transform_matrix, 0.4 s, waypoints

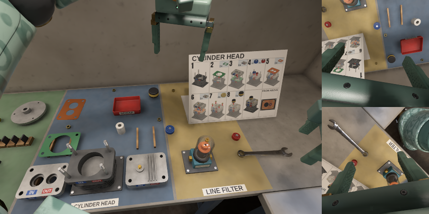R 420 -240 251, 0 -1 -100, -99 17 0, 80. L 505 106 382, 0 0 -100, 0 100 0, 110. Base. Head 19 47. Camera 125 24 584, 65 22 -73, 33 -95 0
right matrix: -0.166 -0.986 0.001 0.420 -0.986 0.166 -0.005 -0.240 0.005 -0.002 -1.000 0.251; gripper: 0.080
left matrix: -1.000 -0.002 0.001 0.505 -0.002 1.000 0.001 0.106 -0.001 0.001 -1.000 0.382; gripper: 0.110
base: 0.000 0.000 0.000
head: 0.333 0.819

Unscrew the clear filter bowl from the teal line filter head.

right matrix: -0.057 -0.998 0.004 0.424 -0.998 0.057 -0.009 -0.079 0.009 -0.005 -1.000 0.231
left matrix: -1.000 -0.003 0.000 0.428 -0.003 1.000 0.000 0.206 0.000 0.000 -1.000 0.382
head: 0.331 0.818
